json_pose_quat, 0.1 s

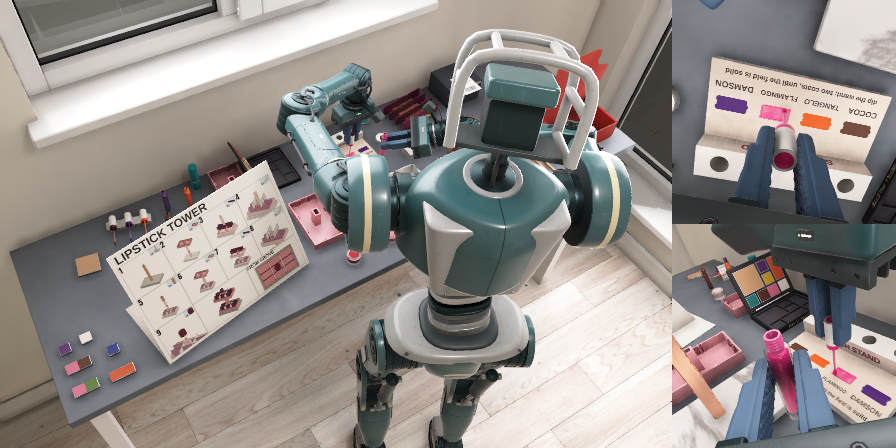R 516 106 138, 9 95 -29, 100 -9 0, 16. L 577 191 97, -2 2 -100, -51 86 3, 16. Base. Camera -686 321 1366, 60 -5 -80, -4 -100 2
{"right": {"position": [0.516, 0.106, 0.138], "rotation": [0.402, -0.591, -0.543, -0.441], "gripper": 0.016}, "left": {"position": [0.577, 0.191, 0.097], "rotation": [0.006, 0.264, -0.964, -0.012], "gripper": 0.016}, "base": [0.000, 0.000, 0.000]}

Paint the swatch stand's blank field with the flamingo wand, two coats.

{"right": {"position": [0.517, 0.106, 0.138], "rotation": [0.403, -0.591, -0.542, -0.441], "gripper": 0.000}, "left": {"position": [0.579, 0.186, 0.093], "rotation": [0.004, 0.263, -0.965, -0.001], "gripper": 0.000}}
